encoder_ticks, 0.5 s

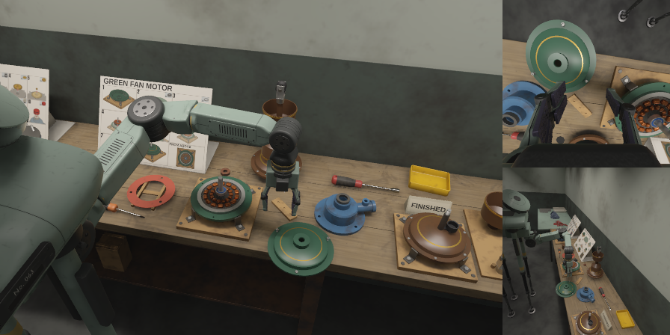R joints 8 108 89 89 72 91 -106, 547 -444 133, 0 0 -100, -15 99 0, 68. Torso joints 594. Base. Camera -224 -529 934, 74 16 -65, 22 -98 1
2141,3272,3064,3060,2869,3086,842,68,594,0,0,2048

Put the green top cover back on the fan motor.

2283,3234,3109,2942,2907,3071,915,68,594,0,0,2048
